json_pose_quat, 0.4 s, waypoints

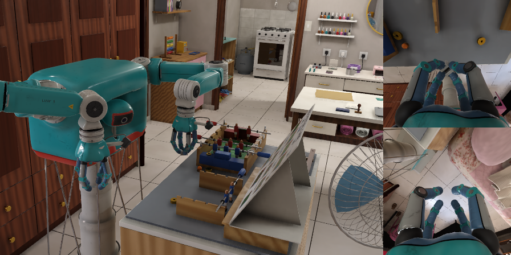R 270 -367 181, 0 -1 -100, 1 -100 1, 27, tips 0 -20 123, 21 0 123, 0 20 123, -21 0 123. L 353 29 148, -1 -2 -100, 71 -71 1, 14, tips 0 14 123, 14 0 123, 0 -14 123, -14 0 123. Base. Camera 852 -1131 675, -36 87 -33, 92 39 4
{"right": {"position": [0.270, -0.367, 0.181], "rotation": [0.003, 1.000, 0.004, 0.000], "gripper": 0.027, "thumb": [0.000, -0.020, 0.123], "index": [0.021, 0.000, 0.123], "middle": [0.000, 0.020, 0.123], "ring": [-0.021, 0.000, 0.123]}, "left": {"position": [0.353, 0.029, 0.148], "rotation": [0.008, 0.923, 0.384, -0.010], "gripper": 0.014, "thumb": [0.000, 0.014, 0.123], "index": [0.014, 0.000, 0.123], "middle": [0.000, -0.014, 0.123], "ring": [-0.014, 0.000, 0.123]}, "base": [0.000, 0.000, 0.000]}

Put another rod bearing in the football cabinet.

{"right": {"position": [0.269, -0.367, 0.182], "index": [0.020, 0.000, 0.123], "middle": [0.000, 0.021, 0.124]}, "left": {"position": [0.348, 0.113, 0.148], "rotation": [-0.008, 0.814, 0.580, -0.027], "gripper": 0.000, "thumb": [0.000, 0.009, 0.121], "index": [0.008, 0.001, 0.120], "middle": [0.000, -0.008, 0.120], "ring": [-0.008, 0.000, 0.120]}}
